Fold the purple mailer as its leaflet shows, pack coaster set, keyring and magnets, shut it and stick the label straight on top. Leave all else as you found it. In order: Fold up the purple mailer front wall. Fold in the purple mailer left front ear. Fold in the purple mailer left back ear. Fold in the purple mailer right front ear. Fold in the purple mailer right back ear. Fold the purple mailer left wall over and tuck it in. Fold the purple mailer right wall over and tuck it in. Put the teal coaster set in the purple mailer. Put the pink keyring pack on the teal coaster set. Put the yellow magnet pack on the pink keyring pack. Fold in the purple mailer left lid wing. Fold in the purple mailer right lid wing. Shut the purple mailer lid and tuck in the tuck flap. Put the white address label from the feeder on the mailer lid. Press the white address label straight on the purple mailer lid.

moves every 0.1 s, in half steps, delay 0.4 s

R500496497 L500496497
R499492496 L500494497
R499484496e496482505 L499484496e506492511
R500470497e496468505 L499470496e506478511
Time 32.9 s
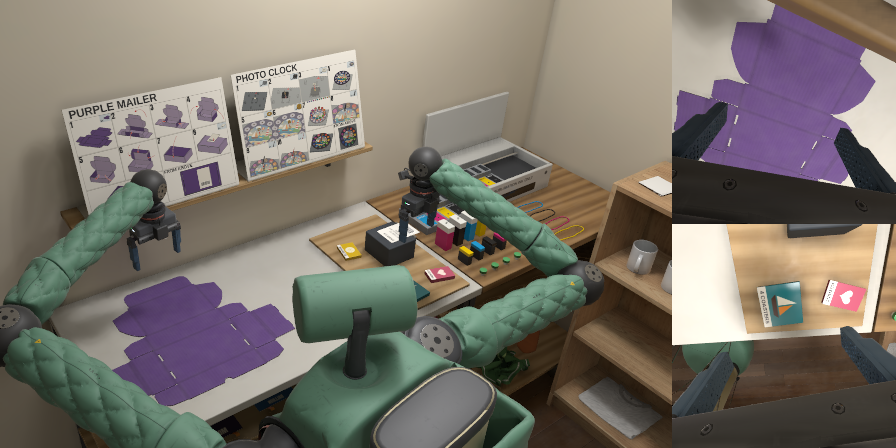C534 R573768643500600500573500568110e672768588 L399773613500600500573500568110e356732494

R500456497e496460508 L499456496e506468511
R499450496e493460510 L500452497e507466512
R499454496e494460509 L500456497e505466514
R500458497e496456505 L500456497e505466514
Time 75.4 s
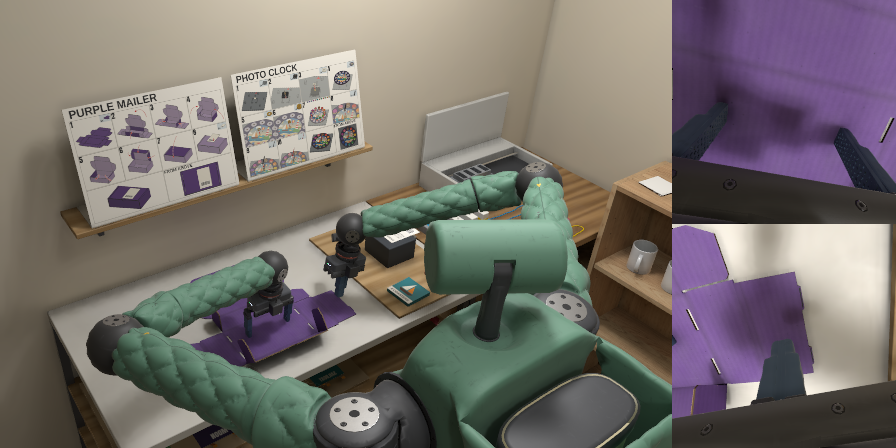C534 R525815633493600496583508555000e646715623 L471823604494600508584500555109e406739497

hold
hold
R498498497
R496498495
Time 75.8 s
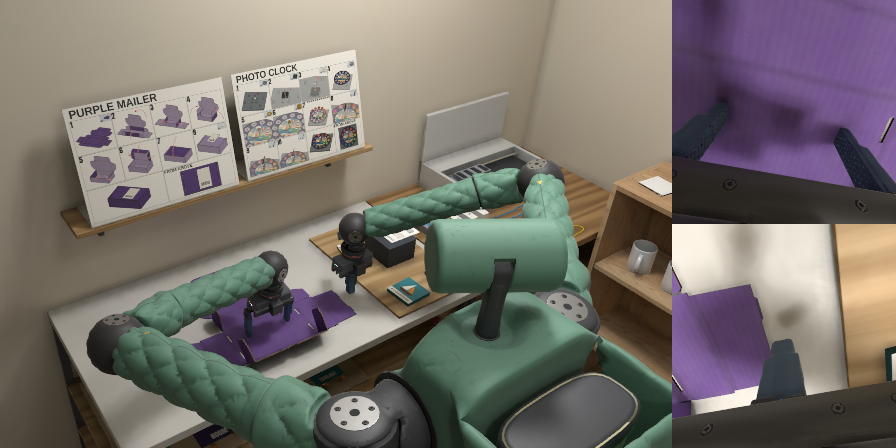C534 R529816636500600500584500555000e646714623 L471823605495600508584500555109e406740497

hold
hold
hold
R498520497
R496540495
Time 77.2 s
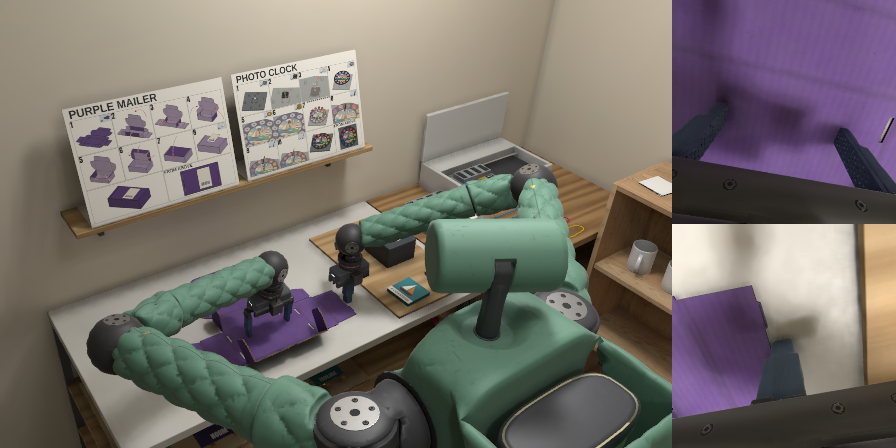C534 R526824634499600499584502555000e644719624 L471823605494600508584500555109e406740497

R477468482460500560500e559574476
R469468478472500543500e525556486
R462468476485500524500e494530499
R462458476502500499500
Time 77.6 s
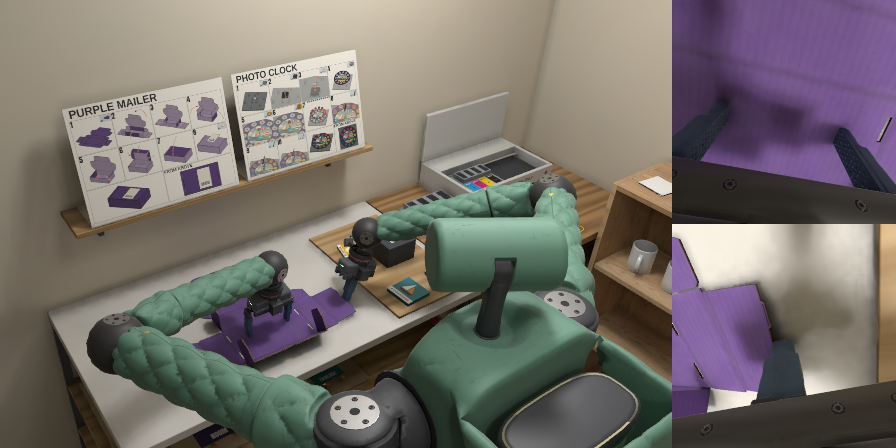C534 R525820633465591477576542550000e662729619 L471823605495600508584500555108e406739497

R468452484514500479500
R457462520525500466500
R444480559527500460500e370440537
R436488578529500456500e348442534
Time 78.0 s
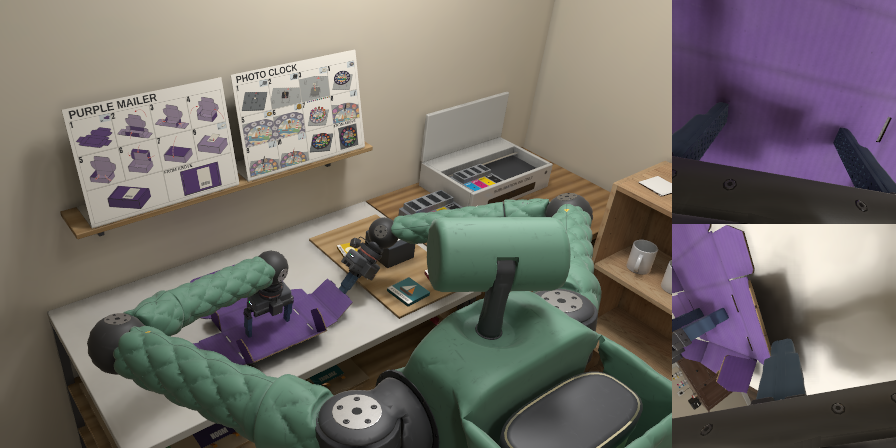C534 R518814630444574463562567541000e665733618 L471823605494600508583500555109e406739497

R439496576531500454500e341446524
R456522551533502450500
R475544524534502452500
R490530510524500469500
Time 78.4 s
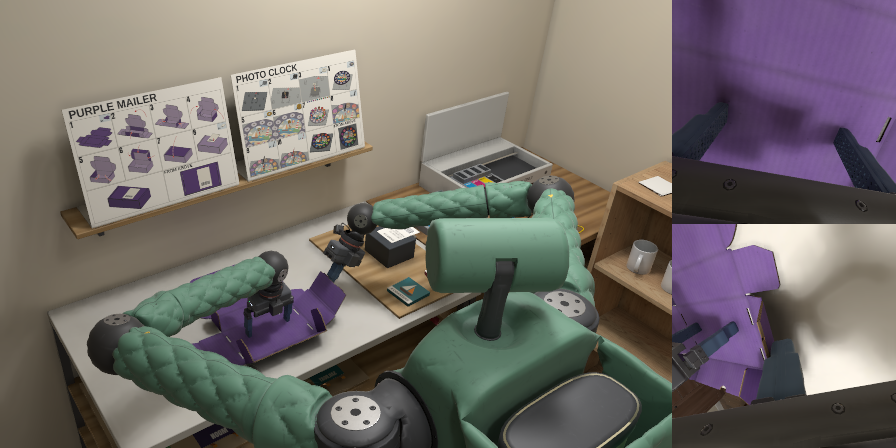C534 R509807637465591477576542550000e643720624 L471823605494599508583500555109e406739497

hold
hold
hold
R498528497
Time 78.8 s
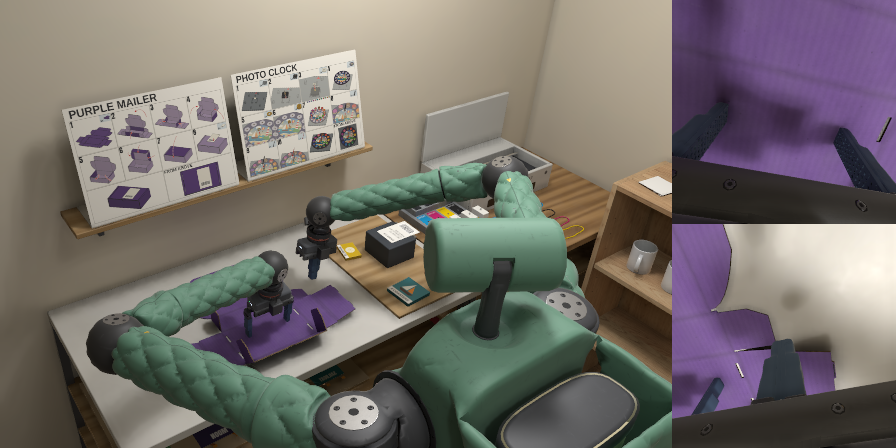C534 R500814646497600498583504555000e618713626 L471823605495600508583500555109e406739497

R492556496e466536501
R491552494
R492530493
R491512492
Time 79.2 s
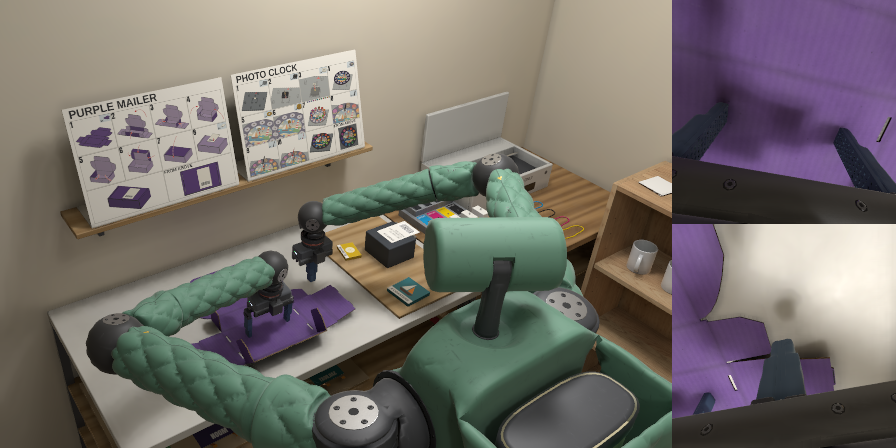C534 R500814647499600500584501555000e617714626 L471823605494599508583500555109e406739497

R490500490498500501500
R489494488491500512500
R492484493482500526500
R494478492471500544500e570554500 L502516496
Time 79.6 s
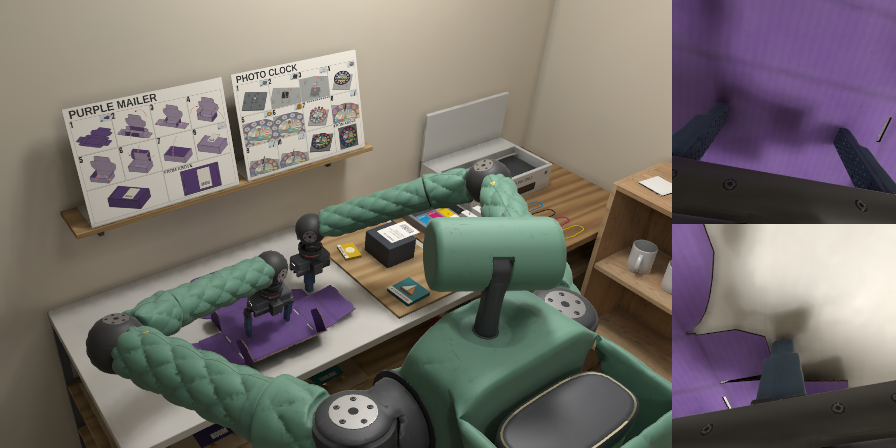C534 R499824646500600500584500555000e614717626 L471823605494600508583500555109e406739497

R493474490463500558500e591576494
R488472487460500563500e580596490
R480472483462500559500e564600485
R470466477476500538500e523564490
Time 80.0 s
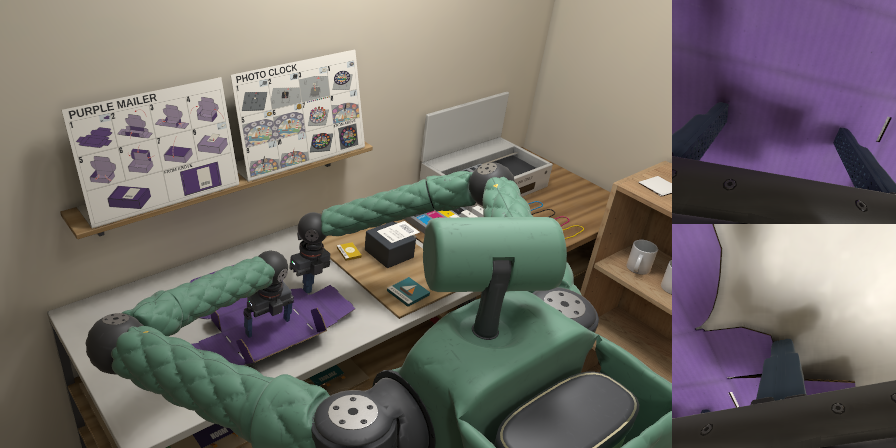C534 R497822645487599491582516554000e624723626 L471823605494600508583500555109e406739497

R461466472e484520499
R448470464504500495500
R442484459509500486500
R440506457506500488500
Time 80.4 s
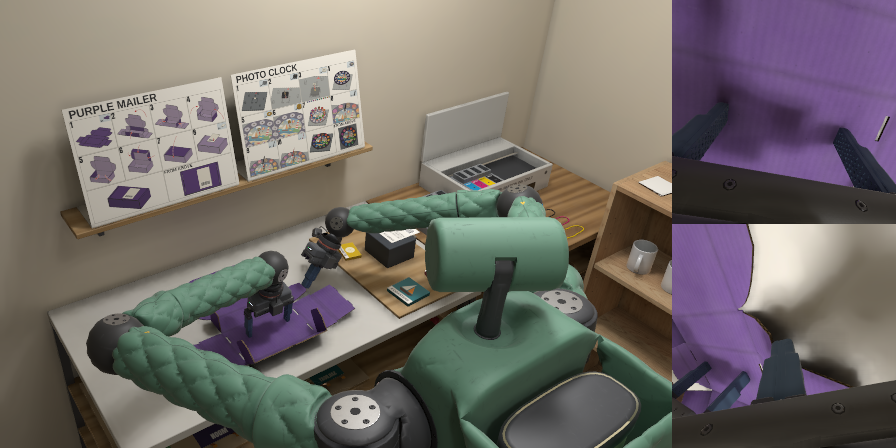C534 R495817643448579466566562543000e639738624 L471823604494599508583500555108e406739497

R450514463504500495500e438502504
R459524468
R464530472
R474530479
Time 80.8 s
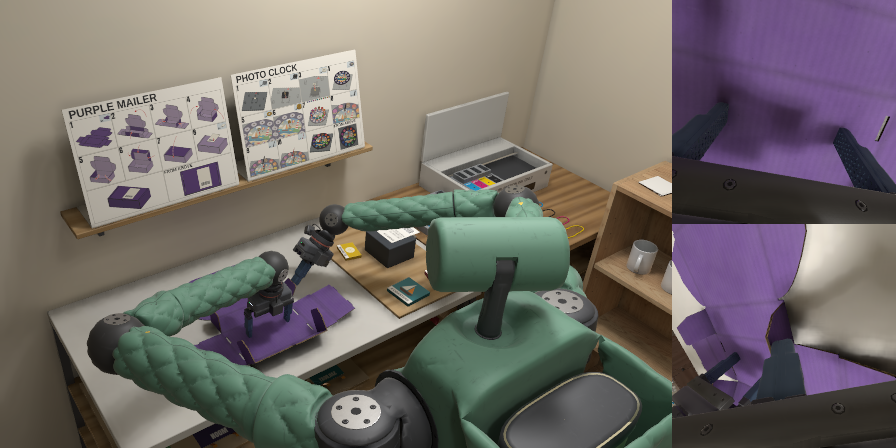C534 R484812636451581468568559544000e629734625 L471823604494599508583500555108e406739497

R483524488
R492514493
R500502497
R515476506
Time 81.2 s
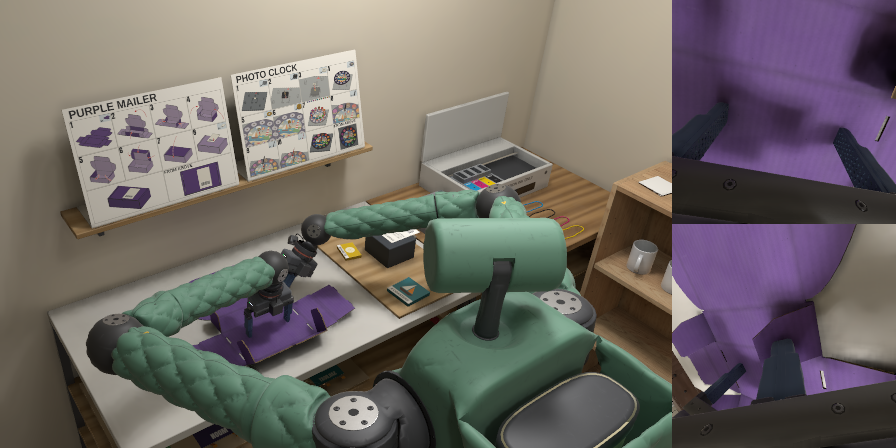C534 R475818630452582468569557545000e621736626 L471823604495600508583500555108e406739497

R528452517503494500516e514478502
R539442526518466494500
R540440530533434488537
R534448525536418488500e457466502
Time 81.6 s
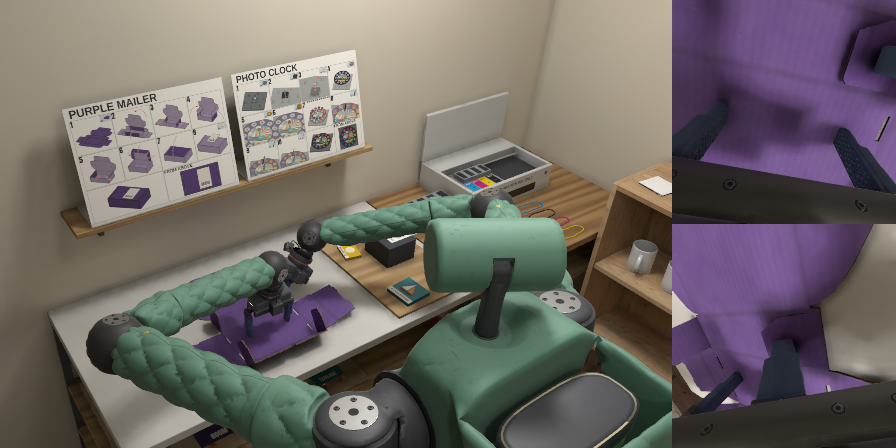C534 R474820629452582468568557545000e621737626 L471823604495600508583500555108e406739497

R526456518533412490527e448470501
R516470508525412494500e444484499
R506478498519412498531e439492498
R497488490513414500500e438502497
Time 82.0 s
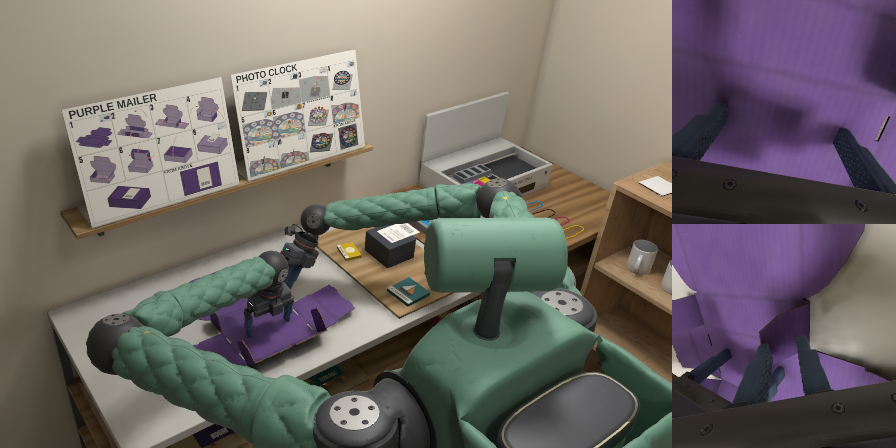C534 R482808635467589469551545573037e620727626 L471823604494600508583500555108e406740497

R493492488508418501526e439508496
R492498486507426502500e439510496
R492494489507434502500e446504495
R497496492503460500500
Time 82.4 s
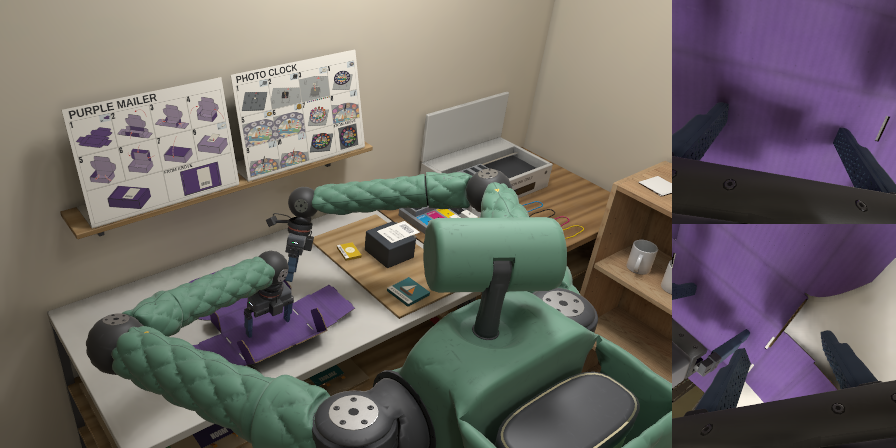C534 R485803637489595471493529596089e612723626 L471823604494600508583500555108e406739497

R499500496
hold
hold
hold
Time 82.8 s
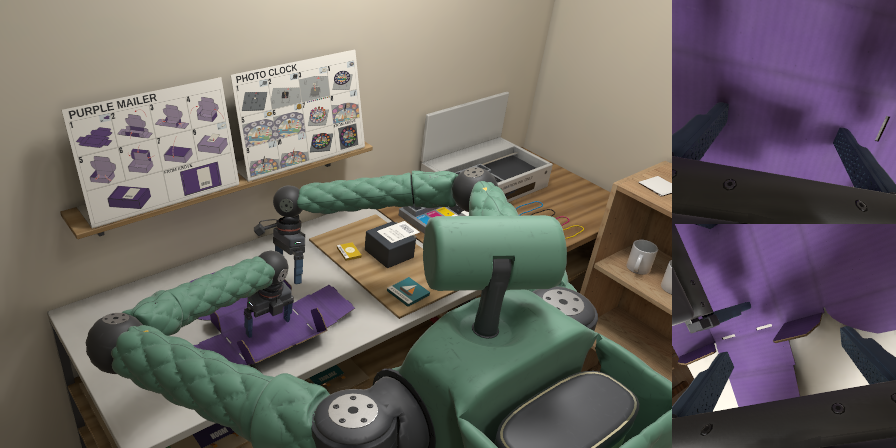C534 R484802635503596473446524581110e604723626 L471823604495600508583500555108e406739497

hold
R501534492500498500500
R504564485499496498500
R509548478e488530497
R515508476e500506500
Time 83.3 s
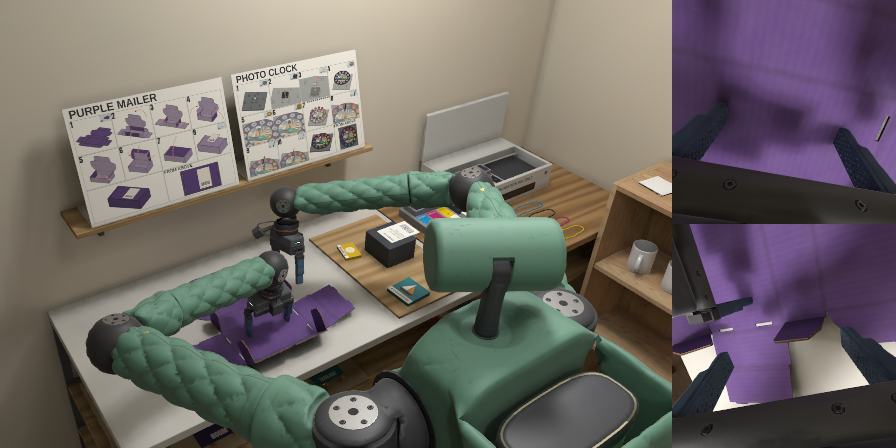C534 R484802634504596473444524579110e604723626 L471823604494600508583500555108e406739497

R518478474
R520466470
R522464463
R528470457
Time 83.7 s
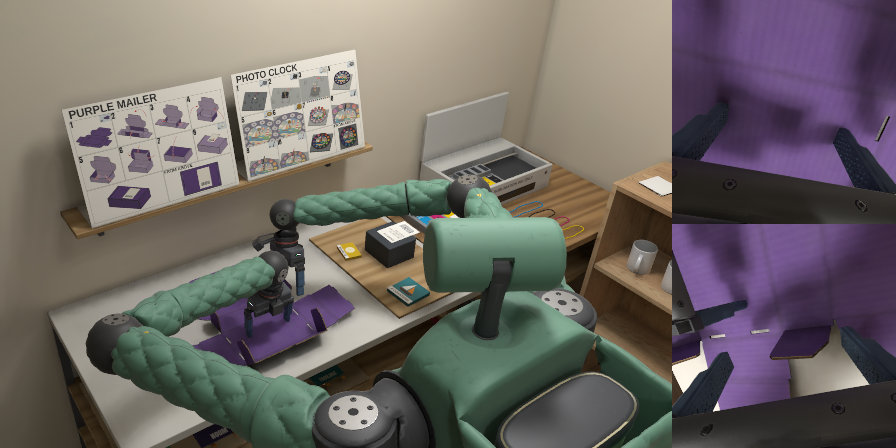C534 R485812631505596472443525578110e605727626 L471823604495600508583500555108e406739497

R531480452e518494501
R533490450500500500500e518496501
R533502450504500502500e526502501
R530514453508502507500e526510501 Le510514510
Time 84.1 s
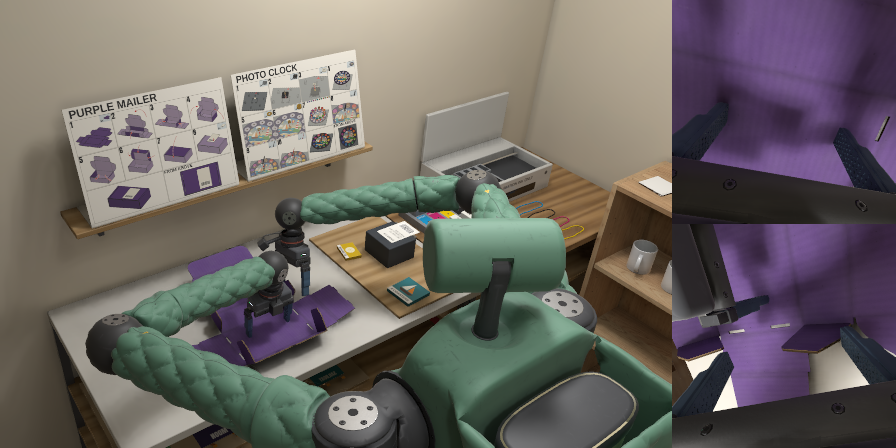C534 R489805625504596474443524579110e611723626 L471823604495600508583500555108e406739497

R526522458514502509500
R520526467518502511500
R506520488514502509500
R492510509505502504474
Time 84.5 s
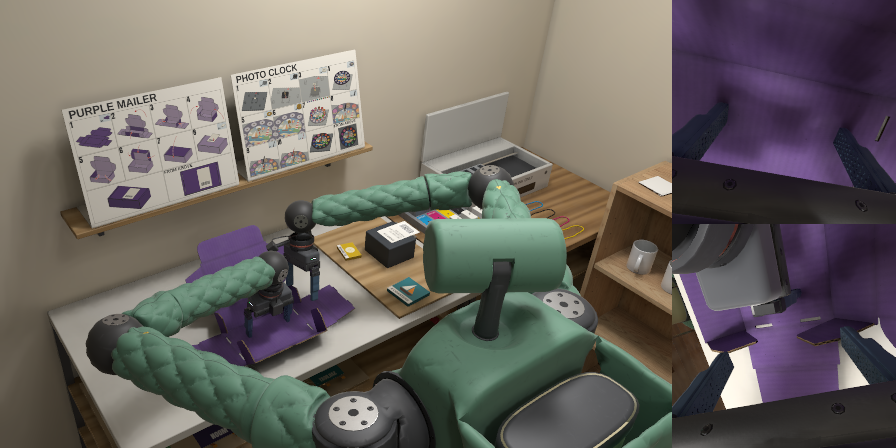C534 R495803616501597477443519580110e620721626 L471823604494600508583500555108e406740497

R486512518508502501500
R488516514513502500464
R492516503
R495516496504500499490
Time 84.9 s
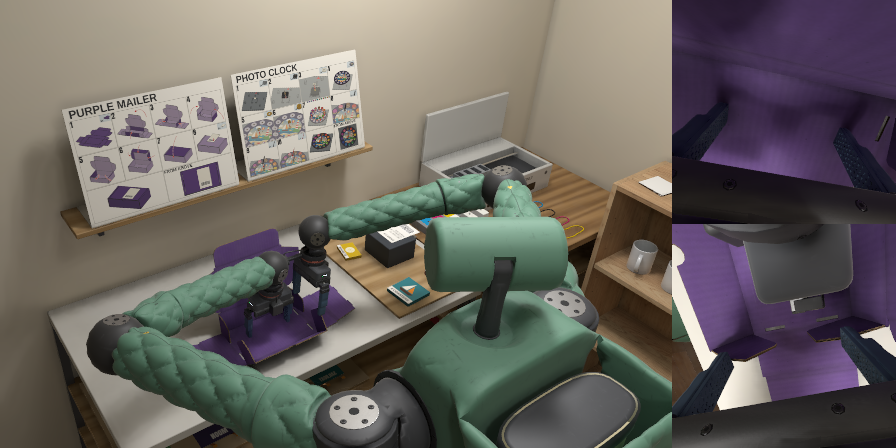C534 R498806612493599489443505582110e624721626 L471823604494599508583500555108e406740497

R495522494
R496522491
R497524492
hold
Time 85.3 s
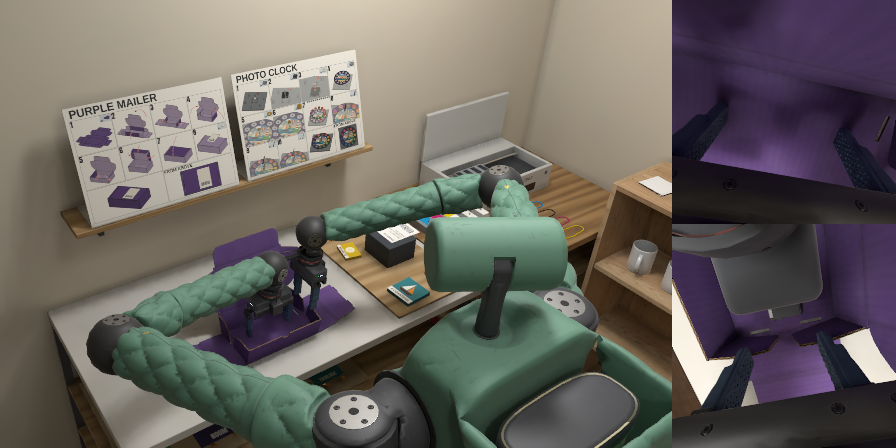C534 R496808615492600495444500583057e622721626 L471823604494600508583500555108e406740497

hold
hold
R502522496497500500497 L501494494
R502524496497500500492 L500470490500500503474
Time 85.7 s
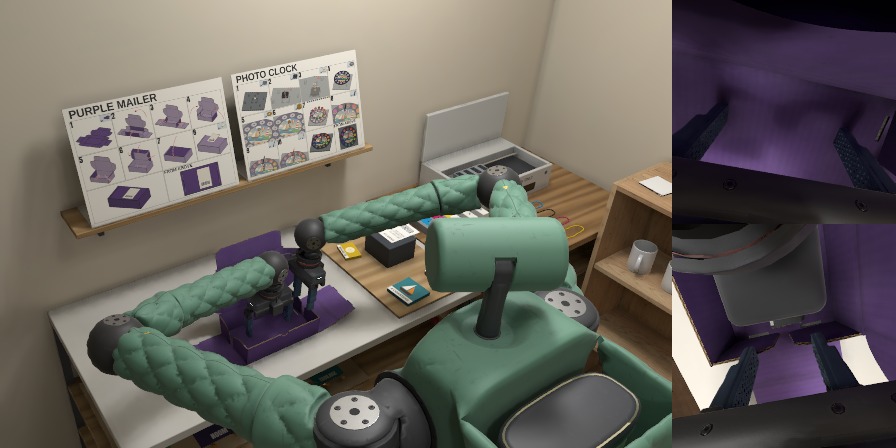C534 R495808614492600496444499583055e621721626 L471823604494599508583500555108e406740497

R502526496e484512499 L486444478500500497500e500492503
L468428461502500489460e466470451
L455430446504498485473
L444438442504498485470
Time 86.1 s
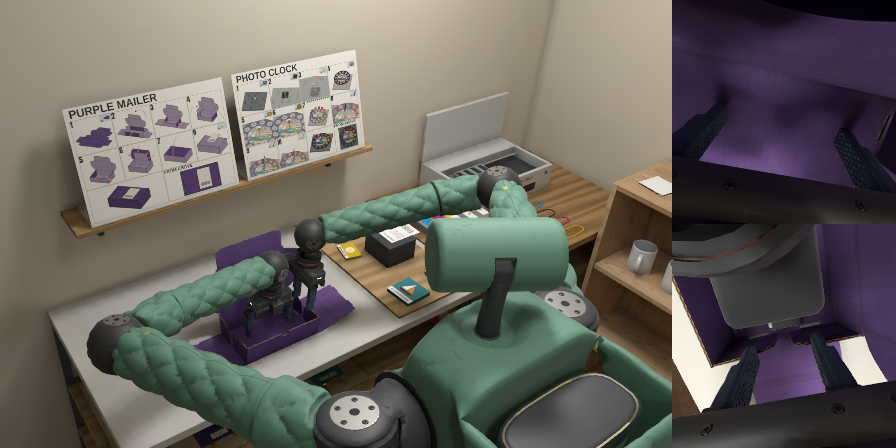C534 R494809614492600496444499583044e621722626 L471821604494599508583501555102e406739497

L424456432500500487500
L405474424498500491481e460492403
L393488418495500494500e462490396
L390496417495500496484e469496398
